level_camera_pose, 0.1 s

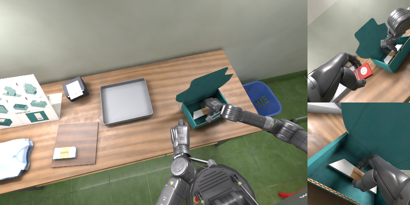R 291 885 368, 0 100 1, -38 -1 92, 36, tips 15 22 124, 24 73 126, 6 73 126, -10 43 56, -22 41 51. L 110 716 196, 2 92 40, -4 40 -91, 41, tips 15 -16 124, 23 -72 125, 7 -72 125, -10 -43 56, -22 -42 51. Base. Camera 910, -2 90 43, 100 3 0
R573721342500600501462499592036t500500500i500500500m500500500r500500500l500500500 L527679299502592540496540409041t500500500i500500500m500500500r500500500l500500500 B500500500

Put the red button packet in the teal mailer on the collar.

R573722342500600501462499592034r500499500 L527679299502592540496540409026t500491499i499504500m500504499r500501500l501501501
